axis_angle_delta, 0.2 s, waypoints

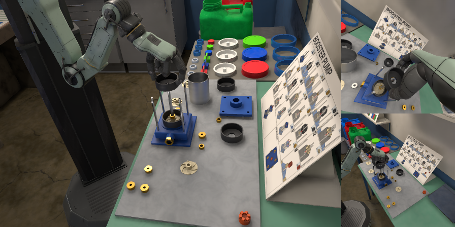R 418 284 1055, 0 0 -100, 78 62 0, 72, tips 18 10 149, 31 101 150, 8 102 150, -13 51 68. Base. Camera 1186 -53 1548, -73 31 -61, 48 87 -13

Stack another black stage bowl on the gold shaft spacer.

position: 0.0 0.0 -2.2; rotation: 0.54 -0.83 -0.11 0.1; gripper: 5.8; thumb: 0.2 3.2 -0.4; index: -0.1 -1.7 -0.2; middle: 0.0 -1.7 -0.3; ring: 0.0 0.0 -0.1
base: 0.0 0.0 0.0
